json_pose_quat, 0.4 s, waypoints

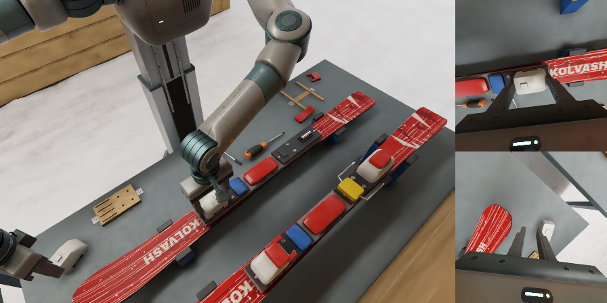R 448 -643 145, 0 0 -100, -87 -49 0, 29. L 546 -227 114, 0 0 -100, -1 -100 0, 79. Base. Camera 833 -361 801, -48 33 -81, 62 78 -4
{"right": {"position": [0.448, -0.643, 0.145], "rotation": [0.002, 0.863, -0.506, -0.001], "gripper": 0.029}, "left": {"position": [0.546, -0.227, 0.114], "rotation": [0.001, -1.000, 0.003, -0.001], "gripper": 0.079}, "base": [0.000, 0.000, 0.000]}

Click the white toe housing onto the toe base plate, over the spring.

{"left": {"position": [0.547, -0.227, 0.104], "gripper": 0.069}}
